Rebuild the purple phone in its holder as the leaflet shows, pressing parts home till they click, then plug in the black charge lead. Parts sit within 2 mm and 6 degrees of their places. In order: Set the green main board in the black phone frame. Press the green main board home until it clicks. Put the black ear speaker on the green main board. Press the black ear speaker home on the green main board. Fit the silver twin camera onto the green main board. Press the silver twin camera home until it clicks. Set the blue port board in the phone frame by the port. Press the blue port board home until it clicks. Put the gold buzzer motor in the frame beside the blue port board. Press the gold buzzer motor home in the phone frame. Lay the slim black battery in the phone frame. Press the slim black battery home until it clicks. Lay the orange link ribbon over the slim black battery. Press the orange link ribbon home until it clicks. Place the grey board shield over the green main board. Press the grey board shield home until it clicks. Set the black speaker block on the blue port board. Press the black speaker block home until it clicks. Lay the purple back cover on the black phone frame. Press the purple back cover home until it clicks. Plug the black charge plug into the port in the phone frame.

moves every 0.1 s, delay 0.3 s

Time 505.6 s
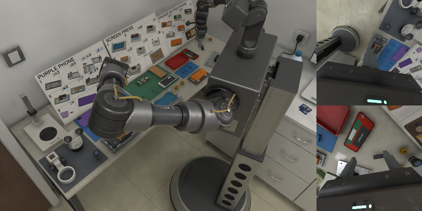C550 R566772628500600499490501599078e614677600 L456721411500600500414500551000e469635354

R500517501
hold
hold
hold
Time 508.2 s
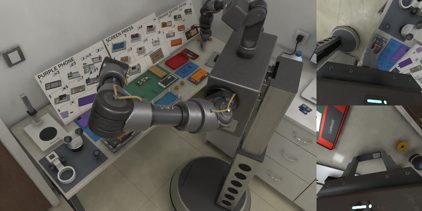C550 R575786637500600500491500600068e611682600 L456721412500600500414500551000e469635354

hold
R500487500
R498473497
R491468486
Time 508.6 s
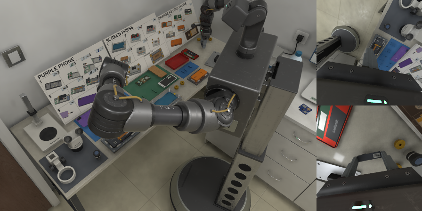C550 R575783637500600500491500600068e613681600 L456721411500600500414500551000e469635354

R484473471
R477484460e506491499
R473494454
R471500451
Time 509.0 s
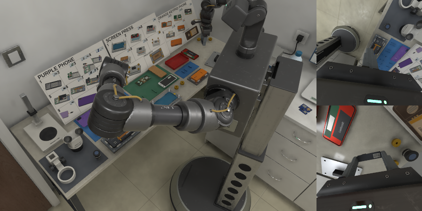C550 R574775635500600500491500600068e616678600 L456721412500600500414500551000e469635354

R471501451
R472500451
R471500451
R471500451e473497503
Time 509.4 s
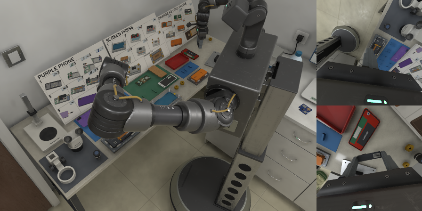C550 R566771620500600501491499600068e616676600 L456721411500600500414500551000e469635354

R471500451e468497502
R471500452e465498502
R473500453e463501500
R477500460e466500500
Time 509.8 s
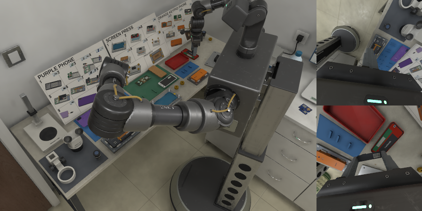C550 R554771598500600500491500600068e608676601 L456721411500600500414500551000e469635354

R482499468e472499499
R490500482
R496500493
hold
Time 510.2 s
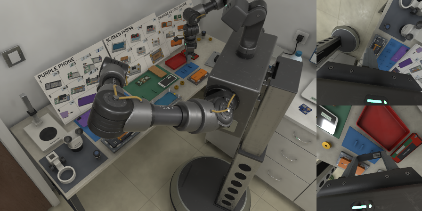C550 R543771579500600500491500600068e594676600 L456721411500600500414500551000e469635354

hold
hold
B501500503
B503500512
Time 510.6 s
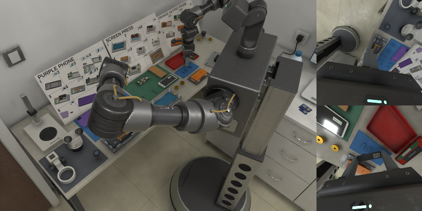C550 R541771575500600500491500600068e589676600 L456721411500600500414500551000e469635354

B506500526
L499501499 B508500541
R498500499 L499501498 B511501553
R498500498 B514501563
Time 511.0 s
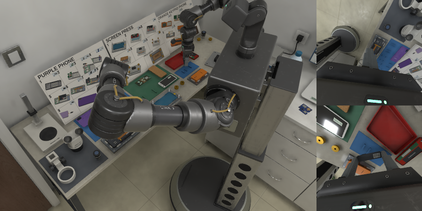C550 R539771574500600500490500600068e587676600 L456721410500600500413500550000e470635353

L500500498 B516501570
R499500499 B516501574
B517501578
B517501577
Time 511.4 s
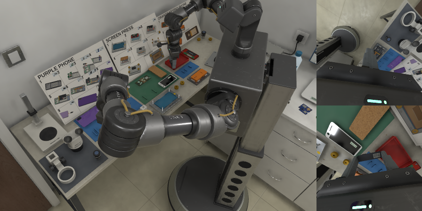C550 R520771568500600500478500598068e559676599 L458721395500600500408500539000e480635337

B516501574
L500500499 B515501569
B513501559
B511501549
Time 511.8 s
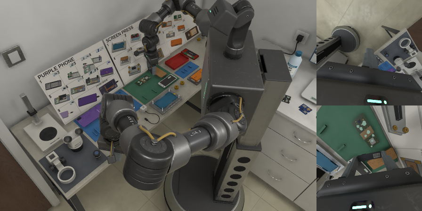C550 R483771549500600500455500589068e519676590 L465721367500600500401500516000e498635318

B508501537
R501500502 L500499502 B505500522
hold
R502500502
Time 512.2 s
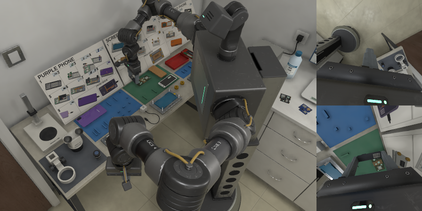C550 R460771530500600500440500580068e487676577 L474721347500600500400500498000e516635305

L500499502
hold
hold
L500501499
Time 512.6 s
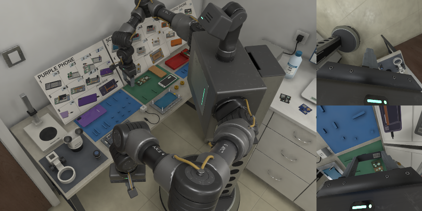C550 R455771526500600500437500578068e481676573 L477721343500600500400500494000e520635303

hold
hold
R500500499500498500500
R501500491500489500500
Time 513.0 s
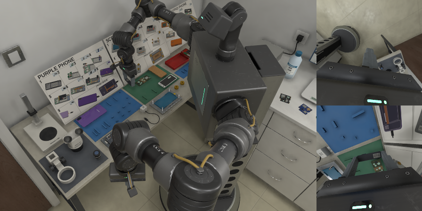C550 R455771526500600500437500578068e481676574 L477721343500600500400500494000e520635303

R501500482500478500500
R501499475500468500500
R501499472500464500500
R502501470500462500500
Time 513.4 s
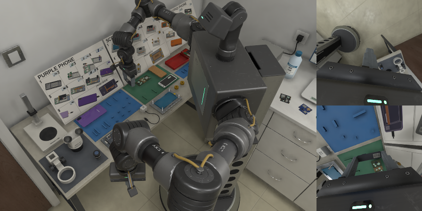C550 R456771525500600500433500574068e481676573 L477721344500600500400500494000e520635303

R502502469500462500500e478498475
R502503469499462500500e479497474
R501503471499462500500e481500477
R502504472500462500500e482503476
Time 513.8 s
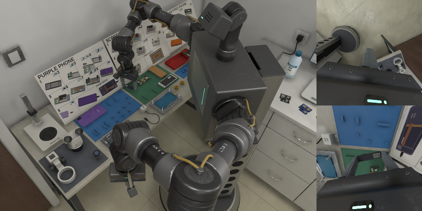C550 R457771514500600500407500536068e474676566 L477721343500600500400500494000e520635303

R502503472500462500500e482502474
R502504471500462500500
R501504471499462500500
R501504470499462500500
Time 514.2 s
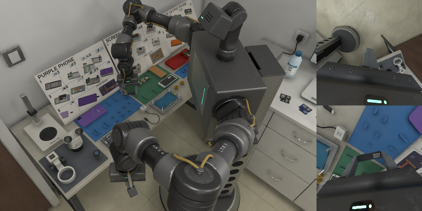C550 R457772504500600500401500490068e466676556 L477721343500600500400500494000e520635303

R502504471500462500500
R502504470500462500500e485499467
R502504471500462500500e487499468 Le500502500
R502503471500462500500
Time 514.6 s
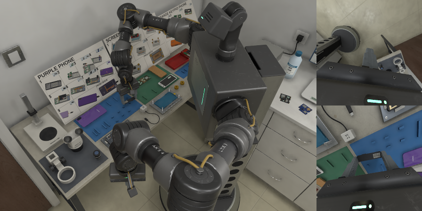C550 R458774491500600500424500436068e460677545 L477721343500600500400500494000e520635303

R502504470500461500500
R502505470499461500500
R501504471499462500500
R501503471499463501500
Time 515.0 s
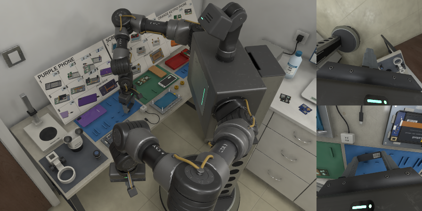C550 R460776479500600500467501406068e455677532 L477721343500600500400500494000e520635303

R502504471500462501500e494498466
R502504471500462500500
R501504472500463500500
R502505475500468500500
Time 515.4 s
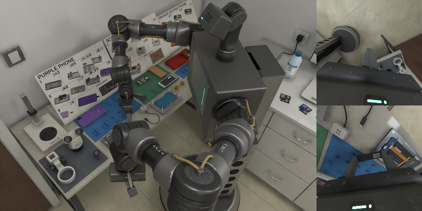C550 R460778467500600500519500402068e452679520 L477721343500600500400500494000e520636303

R502505481500475500500
R501503490500486500500
R500501497
R500500500499499500500
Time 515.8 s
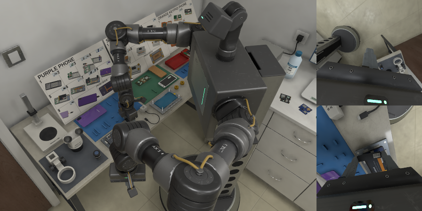C550 R461780456500600500564500424068e451678507 L477721343500600500400500494000e520635303

R500500500
R500500500500500500500
R500502500
R500507501
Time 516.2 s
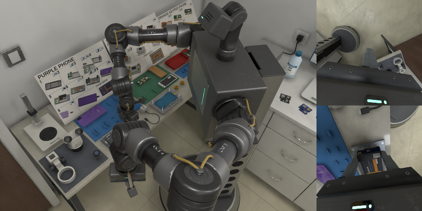C550 R462780453500600500574500432068e451679504 L477721343500600500400500494000e520635303

R500510501
R500510501
R500506501
hold
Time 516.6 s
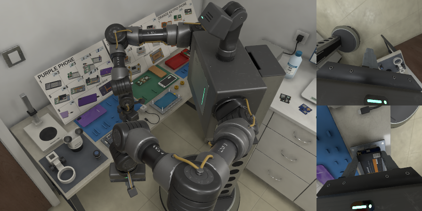C550 R462781453500600500574500432068e451680504 L477721343500600500400500494000e520635303

R500501500500500500510
R500500500500500500506
hold
hold
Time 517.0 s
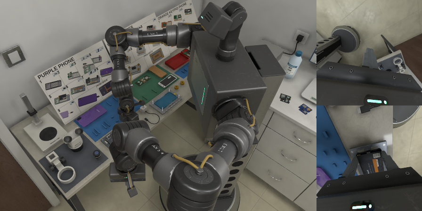C550 R462784454500600500574500432068e451682504 L477721343500600500400500494000e520635303

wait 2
R501498500
R501495500
R500494500
hold
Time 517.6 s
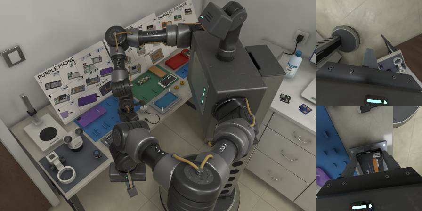C550 R462784454500600500574500432074e451682504 L477721343500600500400500494000e520635303

hold
hold
R500501500500500500460
R500501500500500500460
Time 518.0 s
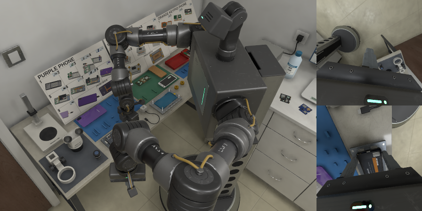C550 R462783454500600500574500432074e451681504 L477721343500600500400500494000e520635303

R501503501500500500460
R501505501500500500460
R500507501500500500460
R500508500500500500466
R500510500
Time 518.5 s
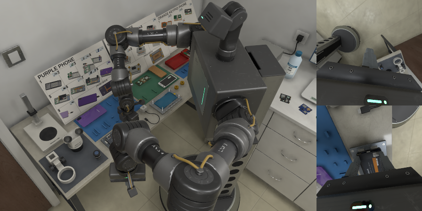C550 R462783454500600500574500432049e451681504 L477721343500600500400500494000e520635303

R500513502
hold
hold
hold
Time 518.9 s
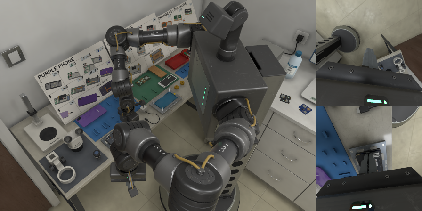C550 R462784453500600500574500432002e451682504 L477721343500600500400500494000e520635303

R500515502
R500517502
R500518502
hold
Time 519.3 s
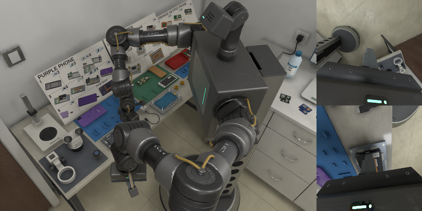C550 R462784453499600499574500433000e451682504 L477721343500600500400500494000e520635303

hold
R500510502
R500503502501500498530
R500498502
R500493502
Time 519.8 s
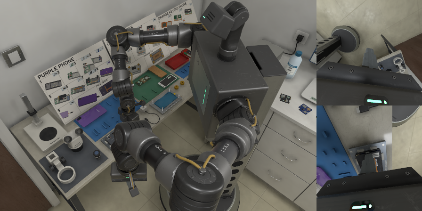C550 R462784453499600499574500433000e451683504 L478721343500600500400500494000e520635303

hold
R501495500
hold
hold
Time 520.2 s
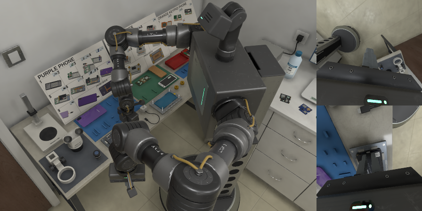C550 R462783454500600500574500433020e451682504 L476721343500600500400500494000e520635303

hold
hold
hold
R500502501500501501514
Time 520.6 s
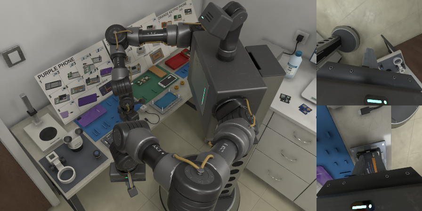C550 R462782454500600500574500433030e451681504 L477721343500600500400500494000e520635303

R500504501e500501499
R500506501e500502499
R500507501e500503499
R500505501
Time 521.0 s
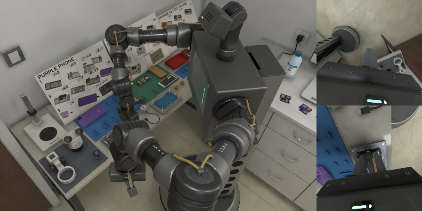C550 R462782454500600500574500432031e451681504 L477721343500600500400500494000e520635303

hold
hold
R501503501
hold
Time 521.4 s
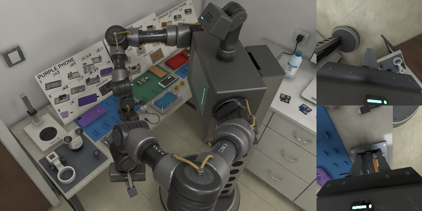C550 R462784454500600500573500432044e451682504 L477721343500600500400500494000e520635303

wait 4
R502502502
hold
hold
hold
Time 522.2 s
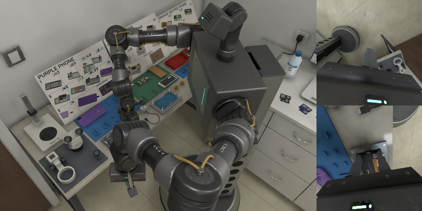C550 R462784454499600500573500432044e451682504 L477721343500600500400500494000e520635303

hold
R501499501
R501495501
R500495501
hold
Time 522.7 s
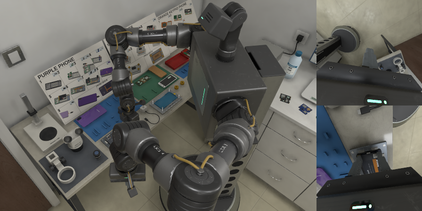C550 R462784454499600499573500432044e451682505 L477721343500600500400500494000e520635303

hold
hold
R500500499
R500501499
